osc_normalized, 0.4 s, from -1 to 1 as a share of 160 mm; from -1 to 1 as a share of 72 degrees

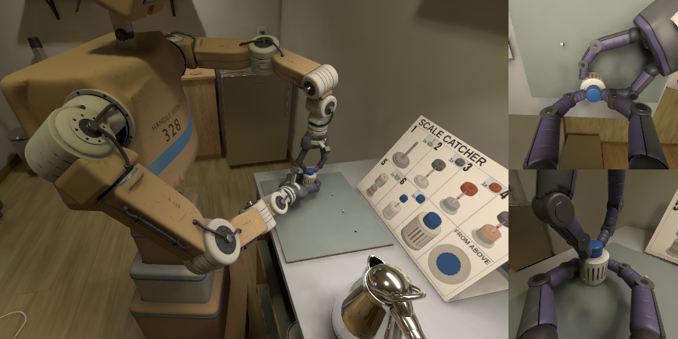R 478 117 39, 56 80 -21, 82 -57 0, 37, tips 0 -27 145, 0 27 146. L 481 121 75, 0 0 -100, -95 -31 0, 18, tips 0 18 145, 0 -17 146. Base. Camera 315 -620 623, -3 80 -60, 100 3 0

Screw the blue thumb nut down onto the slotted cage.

[0.000, 0.000, 0.000, 0.000, 0.000, 0.000, 0.64, 0.000, 0.000, 0.000, 0.000, 0.000, 0.000, -0.002, -0.004, -0.022, 0.000, 0.001, -0.097, 0.95, 0.000, 0.000, 0.000, 0.000, 0.000, 0.000, 0.000, 0.000, 0.000]
